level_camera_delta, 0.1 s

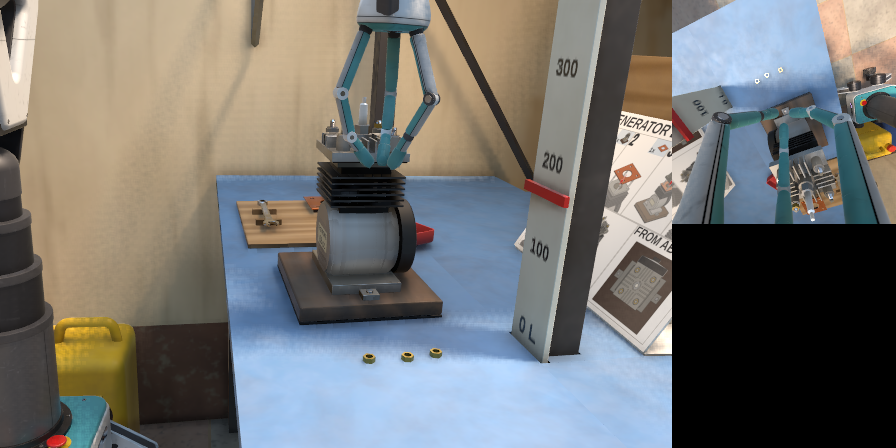R 61 131 727, -2 100 -3, -77 0 64, 19, tips 0 -16 199, 14 8 200, -13 8 200. Camera 1121, 1 29 96, 100 -5 0

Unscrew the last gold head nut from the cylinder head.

R503450553497551500501t500500500i500500500m500500500
